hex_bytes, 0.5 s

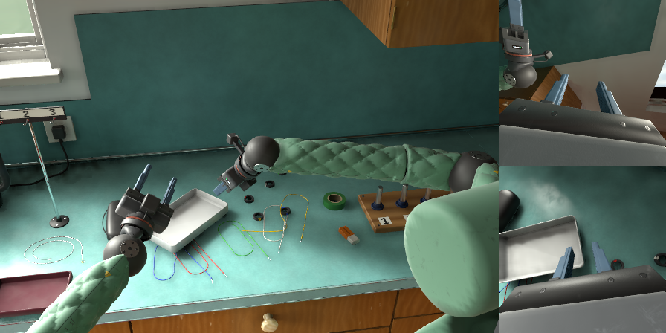R -85 820 1115, -51 76 40, 62 0 79, 34. L -217 665 946, 24 -29 93, -84 -54 5, 54. Camera 889, -1 56 83, 100 2 0

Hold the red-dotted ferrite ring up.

7B879294281B7F87DDBA282172F8208939D3568974
